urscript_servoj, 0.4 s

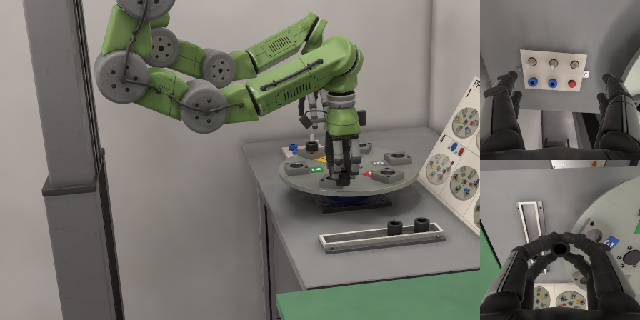R joints -7 -21 71 60 126 140 42, 472 -149 134, 0 0 -100, -1 100 0, 4, tips 19 -9 146, 18 11 146, -18 12 146, -18 -12 146. L joints 18 1 50 58 125 141 -160, 517 340 129, 0 0 -100, 6 -100 0, 126, tips 18 74 147, 18 -74 147, -18 -74 147, -18 74 147. Torso joints 821. Base. Camera 111 -1532 645, 9 94 -31, 99 -12 -6
servoj([-0.1266, -0.3646, 1.2329, 1.0408, 2.1910, 2.4483, 0.7414]) # right
rq_move(247) # right
set_thumb([0.019, -0.009, 0.146]) # right
set_index([0.018, 0.011, 0.146]) # right
set_middle([-0.018, 0.012, 0.146]) # right
set_ring([-0.018, -0.012, 0.146]) # right
servoj([0.3155, 0.0254, 0.8761, 1.0108, 2.1839, 2.4637, -2.7860]) # left
rq_move(0) # left
set_thumb([0.018, 0.074, 0.147]) # left
set_index([0.018, -0.074, 0.147]) # left
set_middle([-0.018, -0.074, 0.147]) # left
set_ring([-0.018, 0.074, 0.147]) # left
set_torso([0.821])
set_base([0.000, 0.000, 0.0000])

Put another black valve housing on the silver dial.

servoj([-0.3730, -0.3931, 1.2308, 1.1065, 2.1305, 2.5361, 0.9225]) # right
rq_move(255) # right
set_thumb([0.018, -0.003, 0.144]) # right
set_index([0.018, 0.003, 0.143]) # right
set_middle([-0.018, 0.004, 0.143]) # right
set_ring([-0.018, -0.006, 0.143]) # right
servoj([0.3158, 0.0259, 0.8751, 1.0111, 2.1851, 2.4626, -2.7854]) # left
set_base([0.000, 0.000, -0.0001])
